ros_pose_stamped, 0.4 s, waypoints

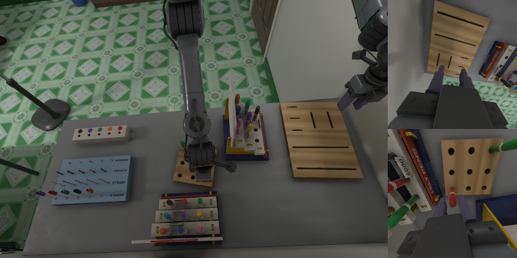R 418 -232 110, 0 0 -100, -100 6 0, 32. L 260 250 253, 0 0 -100, 0 -100 0, 39. Base. Camera 617 -210 838, -47 -7 -88, 3 99 -10
right_pose: {position: {x: 0.4175, y: -0.2323, z: 0.1104}, orientation: {x: -0.687, y: 0.727, z: 0.001, w: 0.001}}
right_gripper: {position: 0.0320}
left_pose: {position: {x: 0.2597, y: 0.2498, z: 0.2528}, orientation: {x: 1.000, y: -0.001, z: -0.001, w: 0.000}}
left_gripper: {position: 0.0390}
base: {forward: 0.0000, left: 0.0000, turn_left: 0.000}

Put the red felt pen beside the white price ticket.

right_pose: {position: {x: 0.4172, y: -0.2326, z: 0.1071}, orientation: {x: -0.687, y: 0.727, z: 0.001, w: 0.001}}
right_gripper: {position: 0.0000}
left_pose: {position: {x: 0.2597, y: 0.2498, z: 0.2528}, orientation: {x: 1.000, y: -0.001, z: -0.001, w: 0.001}}
base: {forward: -0.0001, left: -0.0001, turn_left: 0.000}
